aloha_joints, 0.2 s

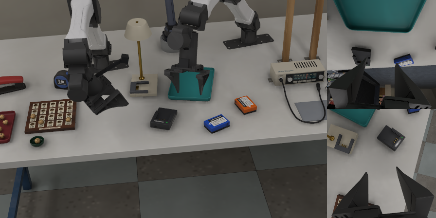R joints -15 37 66 88 66 57, 438 -294 111, -8 45 -89, 96 26 5, 75. L joints 46 43 57 55 99 12, 427 -59 78, 40 -20 -90, 53 85 5, 75. Camera 1859 -479 1105, -79 18 -59, 26 97 -5
[0.808, 0.743, 0.997, 0.968, 1.723, 0.202, 1.00, -0.260, 0.652, 1.156, 1.544, 1.147, 0.991, 1.00]

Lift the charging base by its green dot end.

[0.865, 0.809, 0.934, 0.890, 1.759, 0.217, 1.00, -0.268, 0.661, 1.150, 1.548, 1.136, 1.013, 1.00]
